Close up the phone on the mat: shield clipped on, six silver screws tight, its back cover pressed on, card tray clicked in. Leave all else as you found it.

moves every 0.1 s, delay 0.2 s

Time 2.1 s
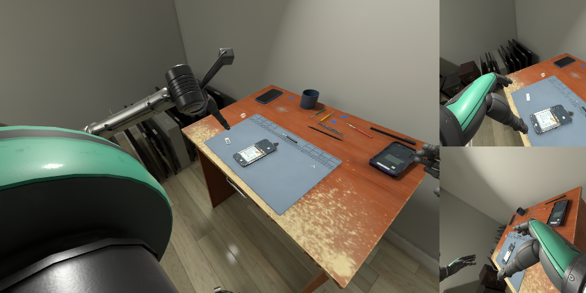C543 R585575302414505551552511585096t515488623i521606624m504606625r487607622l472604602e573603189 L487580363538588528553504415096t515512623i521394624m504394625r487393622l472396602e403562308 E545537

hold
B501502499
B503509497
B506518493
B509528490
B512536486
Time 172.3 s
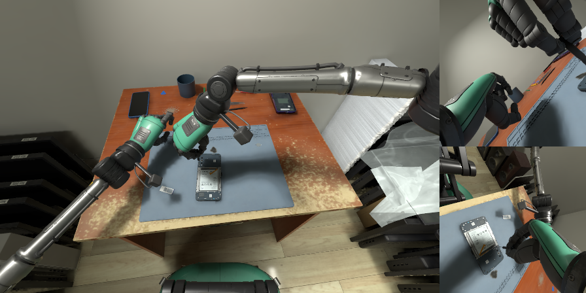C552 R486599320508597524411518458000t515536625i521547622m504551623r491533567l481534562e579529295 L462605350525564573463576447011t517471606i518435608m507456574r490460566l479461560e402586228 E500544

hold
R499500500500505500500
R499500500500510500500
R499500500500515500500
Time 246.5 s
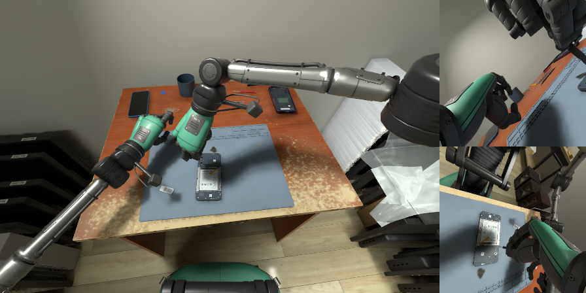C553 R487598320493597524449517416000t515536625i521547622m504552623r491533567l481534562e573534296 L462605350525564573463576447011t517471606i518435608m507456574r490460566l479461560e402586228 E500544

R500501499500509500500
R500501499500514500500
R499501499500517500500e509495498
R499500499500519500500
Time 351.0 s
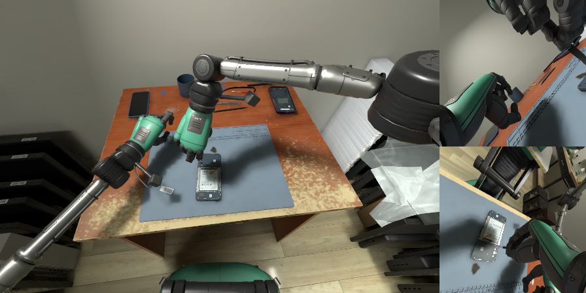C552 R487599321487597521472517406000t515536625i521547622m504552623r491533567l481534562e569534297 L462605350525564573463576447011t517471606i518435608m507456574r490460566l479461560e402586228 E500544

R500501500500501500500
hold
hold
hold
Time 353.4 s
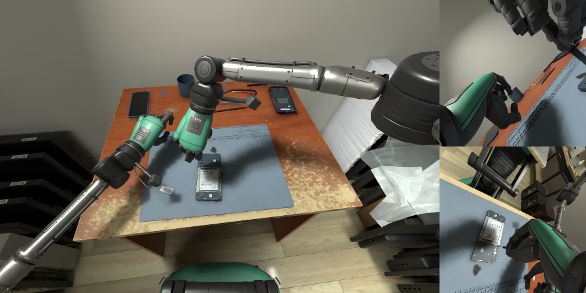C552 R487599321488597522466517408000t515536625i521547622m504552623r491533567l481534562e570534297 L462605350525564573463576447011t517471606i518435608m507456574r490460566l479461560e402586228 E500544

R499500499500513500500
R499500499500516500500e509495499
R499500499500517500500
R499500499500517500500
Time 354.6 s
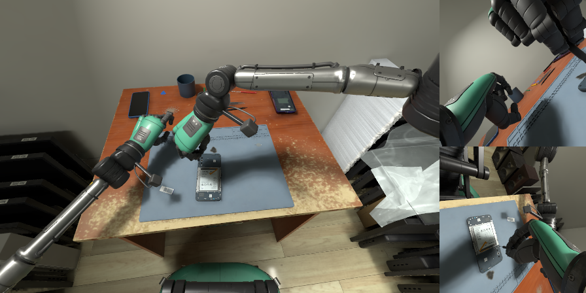C552 R487599320504597525418518445000t515536625i521547622m504552623r491533567l481534562e578529295 L462605350525564573463576447011t517471606i518435608m507456574r490460566l479461560e402586228 E500544

R500500501500506501500
R500500500
hold
hold
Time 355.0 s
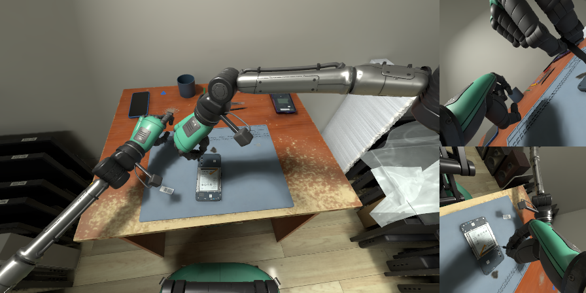C552 R487599320507597524411517457000t515536625i521547622m504552623r491533567l481534562e579529295 L462606350525564573463576447011t517471606i518435608m507456574r490460566l479461560e402586228 E500544

hold
hold
hold
hold
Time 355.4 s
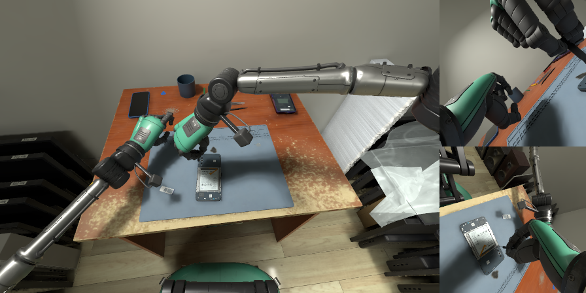C552 R487599320507597524411517457000t515536625i521547622m504552623r491533567l481534562e579529295 L462605350525564573463576447011t517471606i518435608m507456574r490460566l479461560e402586228 E500544

hold
hold
hold
hold
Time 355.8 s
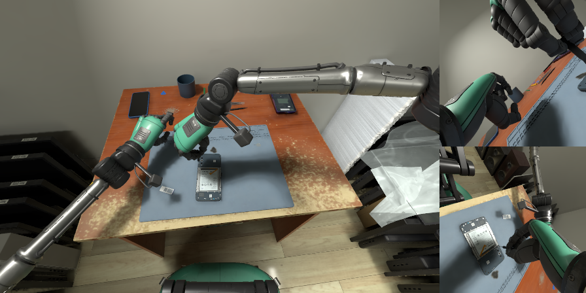C552 R487599320507597524411517457000t515536625i521547622m504552623r491533567l481534562e579529295 L462605350525564573463576447011t517471606i518435608m507456574r490460566l479461560e402586228 E500544

hold
R500498500500501499500
R500497500
R500497500500498500500
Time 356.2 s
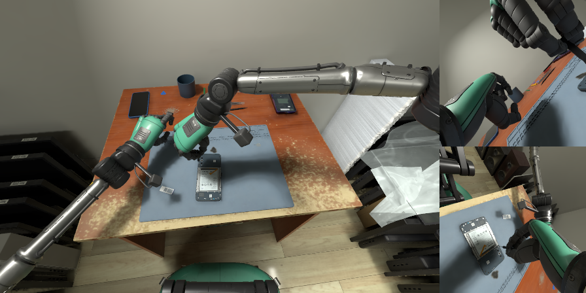C552 R487599320507597524411517457000t515536625i521547622m504552623r491533567l481534562e579528295 L462606350525564573463576447011t517471606i518435608m507456574r490460566l479461560e402586228 E500544

R500498500500493501500
R501498500500485500500e497503501
R501499500500477500500
R502499501500469500500
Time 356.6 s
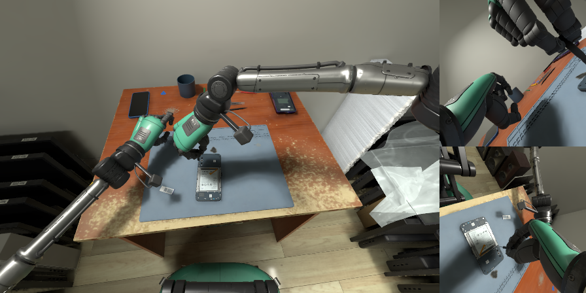C552 R487599320506597524414517452000t515536625i521547622m504552623r491533567l481534562e579529295 L462605350525564573463576447011t517471606i518435608m507456574r490460566l479461560e402586228 E500544

R503500501500462500500e484509504
R503500501500459500500
R502500502501459500500
R502500502500464500500
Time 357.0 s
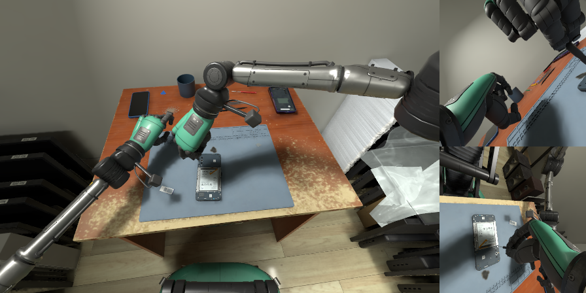C552 R487598321493597524450517415000t515536625i521547622m504552623r491533567l481534562e573532297 L462605350525564573463576447011t517471606i518435608m507456574r490460566l479461560e402586228 E500544

R501499502500472500500e481500503
R501500501
R500501500501498499500
R500501499500506500500
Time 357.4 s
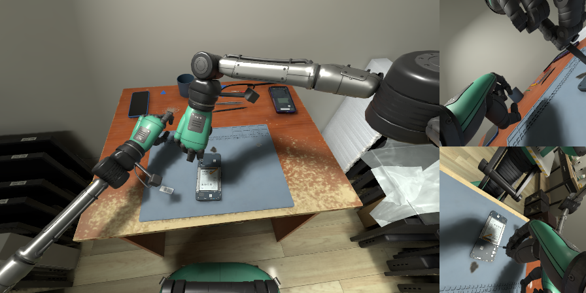C552 R487598321484597519485517403000t515536625i521547622m504552623r491533567l481534562e566533298 L462605350525564573463576447011t517471606i518435608m507456574r490460566l479461560e402586228 E500544

R500501499500508500500
R500501500500507500500
R500500500500506500500
R500500499500504500500
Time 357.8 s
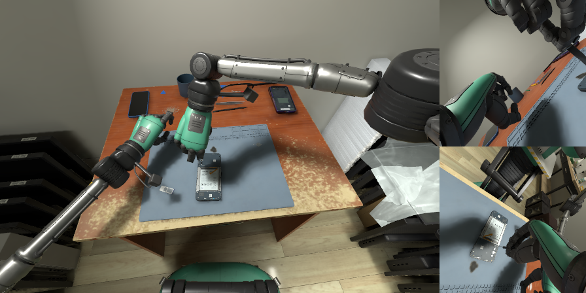C553 R487598321486597520478517404000t515536625i521547622m504552623r491533567l481534562e567533297 L462605350525564573463576447011t517471606i518435608m507456574r490460566l479461560e402586228 E500544

hold
hold
hold
R500499500500501500500
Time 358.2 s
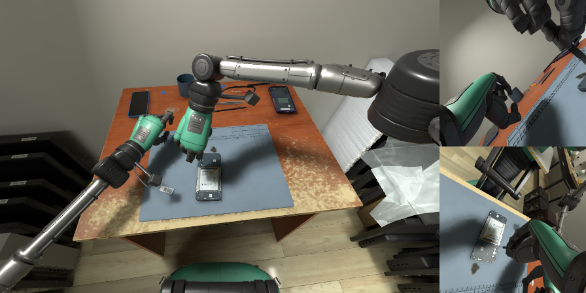C553 R487599321487597521474517405000t515536625i521547622m504552623r491533567l481534562e568533297 L462605350525564573463576447011t517471606i518435608m507456574r490460566l479461560e402586228 E500544

R500499500500503500500
hold
R500500500500502500500
hold
R500501500
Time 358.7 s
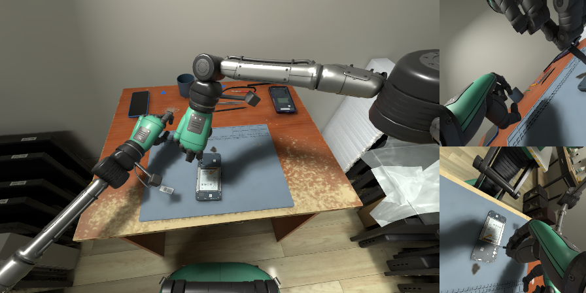C553 R487598321487597521472517406000t515536625i521547622m504552623r491533567l481534562e569533297 L462605350525564573463576447011t517471606i518435608m507456574r490460566l479461560e402586228 E500544

hold
hold
hold
hold
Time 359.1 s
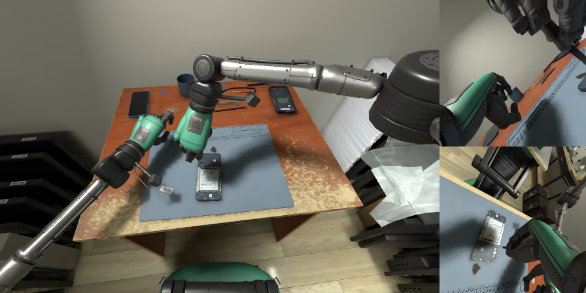C553 R487599321488597521471517406000t515536625i521547622m504552623r491533567l481534562e569534297 L462605350525564573463576447011t517471606i518435608m507456574r490460566l479461560e402586228 E500544

hold
hold
hold
hold
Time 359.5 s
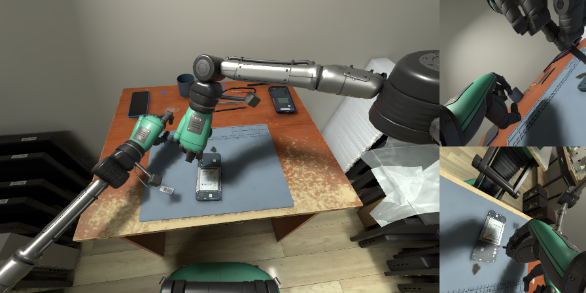C553 R487599321488597521471517406000t515536625i521547622m504552623r491533567l481534562e569534297 L462605350525564573463576447011t517471606i518435608m507456574r490460566l479461560e402586228 E500544

hold
R500499500
R500498500
R500498500500501500500
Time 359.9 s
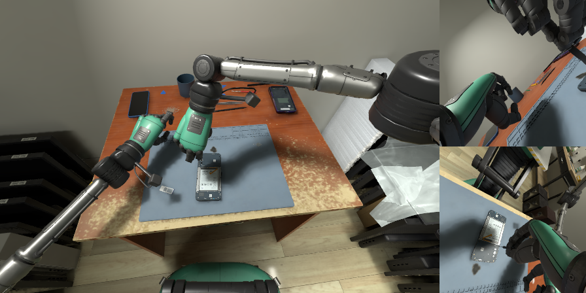C553 R487599321488597521471517406000t515536625i521547622m504552623r491533567l481534562e569534297 L462605350525564573463576447011t517471606i518435608m507456574r490460566l479461560e402586228 E500544

R500499499500503500500
hold
R500501500500502500500
hold
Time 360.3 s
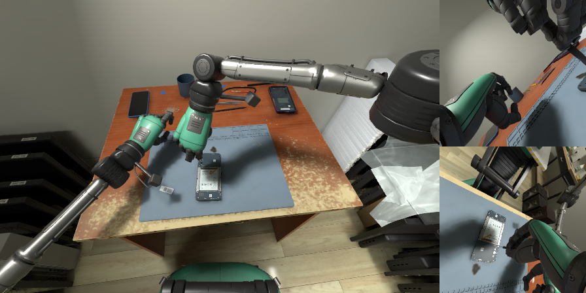C553 R487598321488597522469517407000t515536625i521547622m504552623r491533567l481534562e569534297 L462605350525564573463576447011t517471606i518435608m507456574r490460566l479461560e402586228 E500544

hold
hold
hold
R500499499
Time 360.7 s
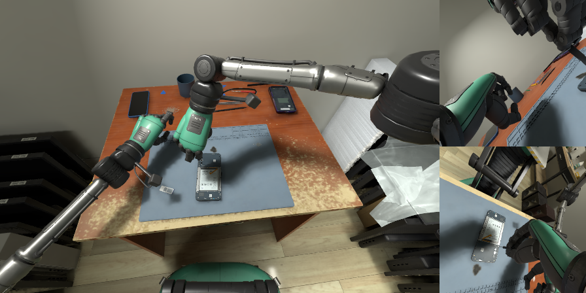C553 R487599321488597522468517407000t515536625i521547622m504552623r491533567l481534562e569534297 L462605350525564573463576447011t517471606i518435608m507456574r490460566l479461560e402586228 E500544

R500498499500501500500
R500499500500503500500
hold
R500500500500502500500
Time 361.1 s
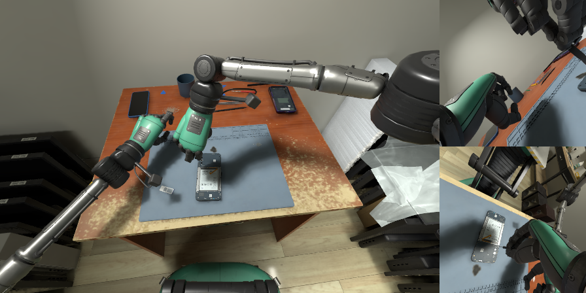C553 R487598321489597522466517407000t515536625i521547622m504552623r491533567l481534562e570534297 L462605350525564573463576447011t517471606i518435608m507456574r490460566l479461560e402586228 E500544

R500500499
R500501499
hold
R500500500
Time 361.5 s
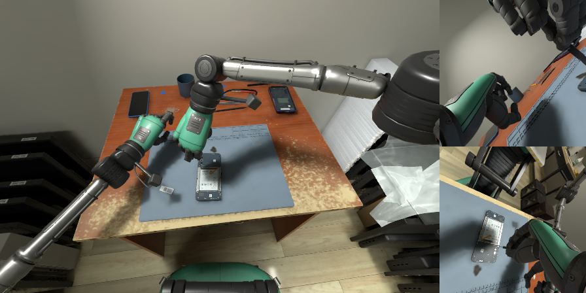C553 R487599321489597522464517408000t515536625i521547622m504552623r491533567l481534562e570534297 L462605350525564573463576447011t517471606i518435608m507456574r490460566l479461560e402586228 E500544

hold
hold
hold
hold
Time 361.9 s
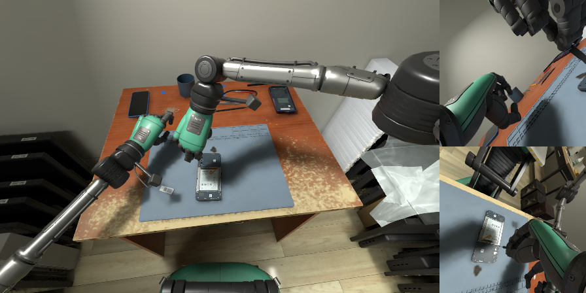C553 R487599321489597522465517408000t515536625i521547622m504552623r491533567l481534562e570534297 L462605350525564573463576447011t517471606i518435608m507456574r490460566l479461560e402586228 E500544

hold
hold
R500499500
R500498500
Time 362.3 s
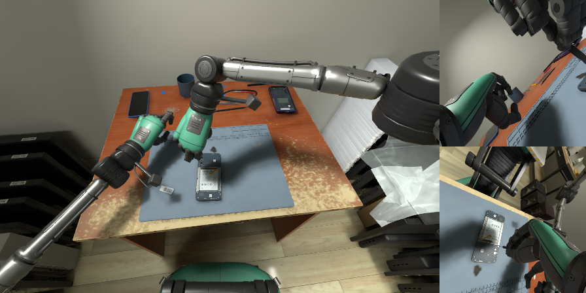C553 R487599321489597522465517408000t515536625i521547622m504552623r491533567l481534562e570534297 L462605350525564573463576447011t517471606i518435608m507456574r490460566l479461560e402586228 E500544

R500498500500502500500
R500499500500503500500
R500500500
R500501499500502500500
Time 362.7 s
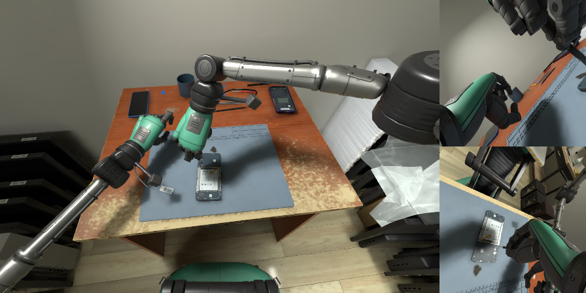C553 R487598321489597522463517409000t515536625i521547622m504552623r491533567l481534562e570534297 L462605350525564573463576447011t517471606i518435608m507456574r490460566l479461560e402586228 E500544

hold
hold
R500500500
hold
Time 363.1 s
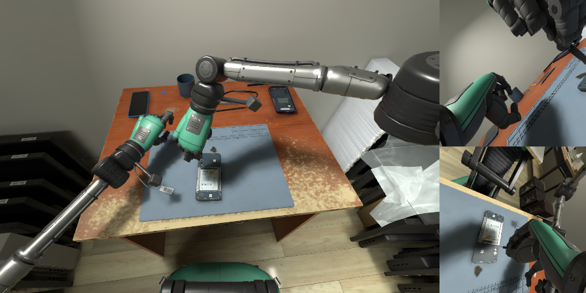C553 R487599321490597523461517409000t515536625i521547622m504552623r491533567l481534562e571534297 L462605350525564573463576447011t517471606i518435608m507456574r490460566l479461560e402586228 E500544

hold
R499499500e499496500
R499498500
R500498500500501500500
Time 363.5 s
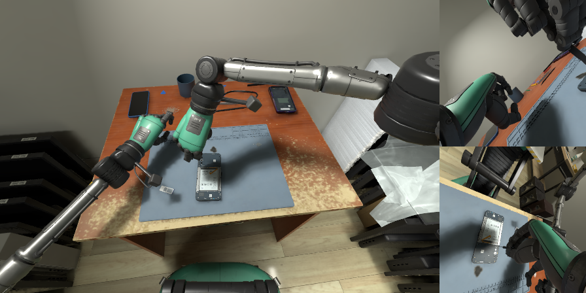C553 R487599321490597523461517409000t515536625i521547622m504552623r491533567l481534562e570533297 L462605350525564573463576447011t517471606i518435608m507456574r490460566l479461560e402586228 E500544

R500500499500502500500
R500500500500503500500
R500500500
hold
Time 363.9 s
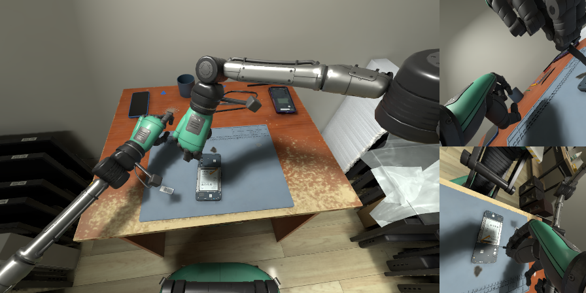C552 R487599321490597523459517410000t515536625i521547622m504552623r491533567l481534562e571533297 L462605350525564573463576447011t517471606i518435608m507456574r490460566l479461560e402586228 E500544

R500501500
hold
hold
hold
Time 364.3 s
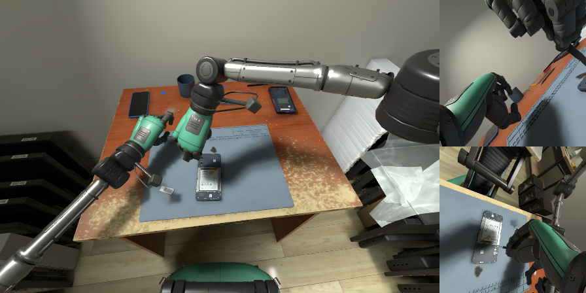C552 R487599321491597523458517411000t515536625i521547622m504552623r491533567l481534562e571533297 L462605350525564573463576447011t517471606i518435608m507456574r490460566l479461560e402586228 E500544

hold
hold
hold
hold
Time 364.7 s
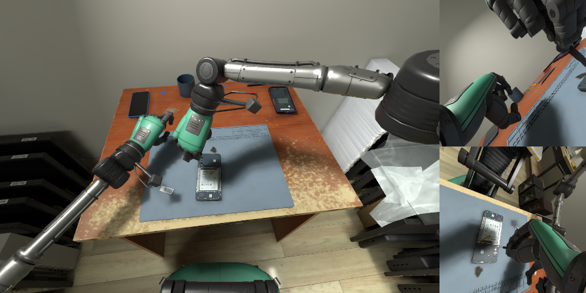C552 R487599321491597523458517411000t515536625i521547622m504552623r491533567l481534562e571533297 L462605350525564573463576447011t517471606i518435608m507456574r490460566l479461560e402586228 E500544

hold
R500499499
R500498499
R500498500500502500500
